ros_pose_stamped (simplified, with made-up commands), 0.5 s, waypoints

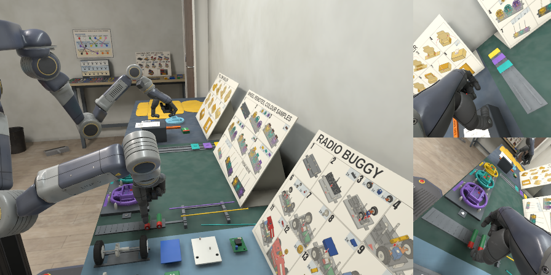R 436 -273 52, 0 0 -100, 1 100 0, 36, tips 15 12 124, 15 82 126, 6 44 74, -10 40 66, -21 39 59. L 506 333 123, 0 0 -100, -100 1 0, 24, tips 16 -20 106, 16 -74 108, 6 -44 74, -10 -40 66, -22 -39 60. Base. Camera 492 -911 473, 15 93 -34, 99 -17 -2
right_pose: {position: {x: 0.4364, y: -0.2729, z: 0.0521}, orientation: {x: 0.004, y: 1.000, z: 0.002, w: 0.002}}
right_gripper: {position: 0.0362}
right_thumb: {thumb_x: 0.0148, thumb_y: 0.0117, thumb_z: 0.1243}
right_index: {index_x: 0.0151, index_y: 0.0820, index_z: 0.1256}
right_middle: {middle_x: 0.0062, middle_y: 0.0438, middle_z: 0.0740}
right_ring: {ring_x: -0.0100, ring_y: 0.0404, ring_z: 0.0661}
right_little: {little_x: -0.0213, little_y: 0.0391, little_z: 0.0592}
left_pose: {position: {x: 0.5063, y: 0.3325, z: 0.1230}, orientation: {x: 0.705, y: -0.709, z: 0.001, w: 0.001}}
left_gripper: {position: 0.0237}
left_thumb: {thumb_x: 0.0163, thumb_y: -0.0199, thumb_z: 0.1061}
left_index: {index_x: 0.0164, index_y: -0.0738, index_z: 0.1075}
left_middle: {middle_x: 0.0064, middle_y: -0.0436, middle_z: 0.0740}
left_ring: {ring_x: -0.0095, ring_y: -0.0404, ring_z: 0.0659}
left_little: {little_x: -0.0217, little_y: -0.0387, little_z: 0.0598}
base: {forward: 0.0000, left: 0.0000, turn_left: 0.000}

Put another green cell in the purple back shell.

right_pose: {position: {x: 0.4365, y: -0.2698, z: 0.0191}, orientation: {x: -0.005, y: 1.000, z: -0.001, w: -0.002}}
right_gripper: {position: 0.0365}
right_thumb: {thumb_x: 0.0151, thumb_y: 0.0111, thumb_z: 0.1243}
right_middle: {middle_x: 0.0062, middle_y: 0.0438, middle_z: 0.0741}
right_ring: {ring_x: -0.0100, ring_y: 0.0406, ring_z: 0.0656}
right_little: {little_x: -0.0210, little_y: 0.0391, little_z: 0.0592}
left_pose: {position: {x: 0.5062, y: 0.3326, z: 0.1229}, orientation: {x: 0.705, y: -0.709, z: 0.002, w: 0.001}}
left_thumb: {thumb_x: 0.0162, thumb_y: -0.0199, thumb_z: 0.1062}
left_index: {index_x: 0.0163, index_y: -0.0738, index_z: 0.1074}
left_middle: {middle_x: 0.0064, middle_y: -0.0436, middle_z: 0.0741}
left_ring: {ring_x: -0.0095, ring_y: -0.0405, ring_z: 0.0654}
left_little: {little_x: -0.0216, little_y: -0.0387, little_z: 0.0597}
base: {forward: 0.0002, left: -0.0002, turn_left: 0.000}
